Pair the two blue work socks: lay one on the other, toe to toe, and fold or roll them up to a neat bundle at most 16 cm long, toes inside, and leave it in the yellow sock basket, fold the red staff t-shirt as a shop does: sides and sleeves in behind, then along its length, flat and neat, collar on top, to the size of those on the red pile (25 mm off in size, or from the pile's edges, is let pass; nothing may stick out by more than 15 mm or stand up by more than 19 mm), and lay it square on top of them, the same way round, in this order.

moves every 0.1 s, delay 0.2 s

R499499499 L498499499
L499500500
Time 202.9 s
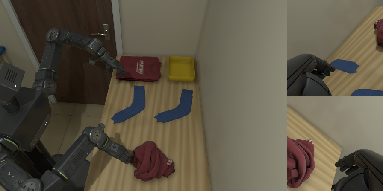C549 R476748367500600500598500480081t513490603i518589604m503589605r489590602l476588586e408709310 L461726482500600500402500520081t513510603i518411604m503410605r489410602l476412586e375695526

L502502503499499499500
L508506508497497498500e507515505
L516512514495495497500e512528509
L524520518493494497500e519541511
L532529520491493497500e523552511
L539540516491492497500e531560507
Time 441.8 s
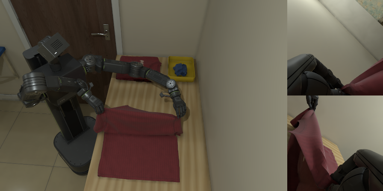C549 R442771455526595483578469446000t512533604i519542606m503541606r489539603l477540592e379685430 L557771446516574435482567572000t513470606i518458605m503461606r490462603l477460592e489760536

R499499505 B465543502
B464543502
B467540501
B473533501
B480524501
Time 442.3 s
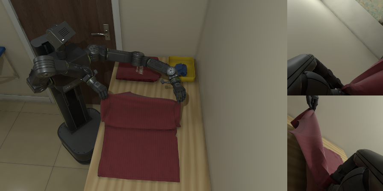C549 R444770484526595482578469447000t512533604i519542606m503541606r489539603l477540592e382685458 L560771476516574434482568572000t513470606i518458605m503461606r490462603l477460592e492760565

B490512501
hold
hold
hold
hold
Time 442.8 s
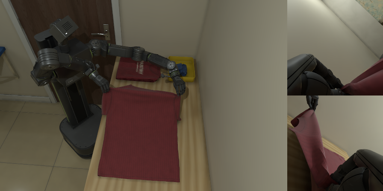C549 R445771491526595483579469446000t512533604i519542606m503541606r489539603l477540592e383686466 L561771482516574435482567572000t513470606i518458605m503461606r490462603l477460592e492760573

hold
hold
hold
hold
hold
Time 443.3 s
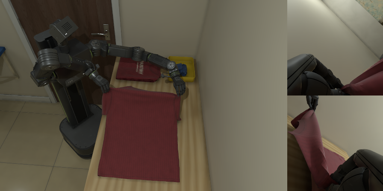C549 R445771492526595482579469447000t512533604i519542606m503541606r489539603l477540592e383685466 L561771484516574435482567572000t513470606i518458605m503461606r490462603l477460592e492760573

hold
hold
L498499500
hold
hold
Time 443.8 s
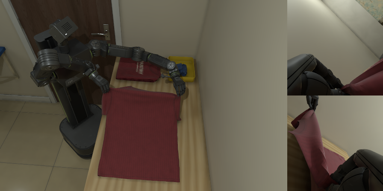C549 R445771492526595482579469447000t512533604i519542606m503541606r489539603l477540592e383685466 L561771484516574435482567572000t513470606i518458605m503461606r490462603l477460592e492760573

hold
hold
hold
hold
hold
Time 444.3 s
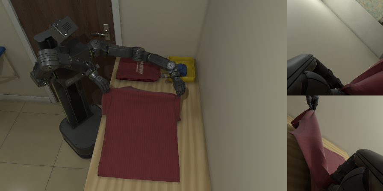C549 R445771492526595482579469447000t512533604i519542606m503541606r489539603l477540592e383685466 L561771484516574435482567572000t513470606i518458605m503461606r490462603l477460592e492760573

hold
hold
hold
hold
hold
